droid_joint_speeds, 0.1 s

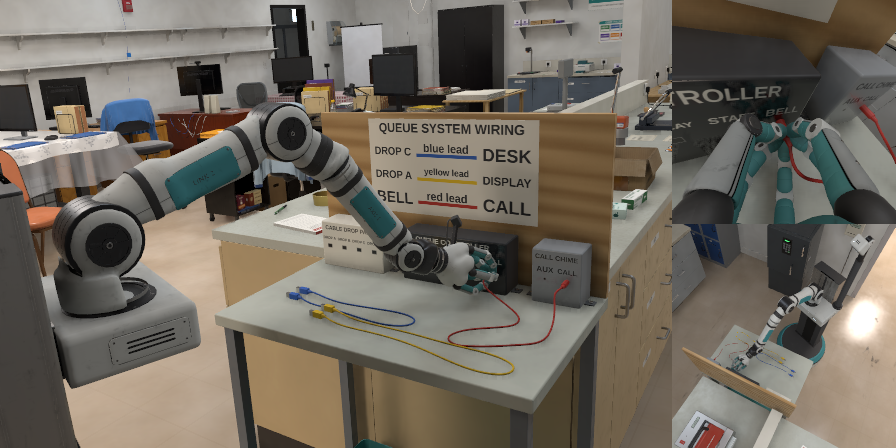R joints 0 64 78 13 -29 121, 900 -23 923, 91 -11 -40, -34 -74 -58, 8, tips 0 -8 141, 11 2 145, 8 12 142, -7 12 141, -10 2 144. Torso joints 736. Base. Camera -148 -998 1467, 52 81 -28, 82 -56 -7

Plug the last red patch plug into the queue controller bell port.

[0.00, -0.02, 0.05, -0.01, -0.03, 0.01, 1.00, 0.000, 0.000, 0.000, 0.000, 0.000, 0.000, 0.000, 0.000, 0.000, 0.000, 0.000, 0.000, 0.000, 0.000, 0.000, 0.000, 0.000, 0.000, 0.00]
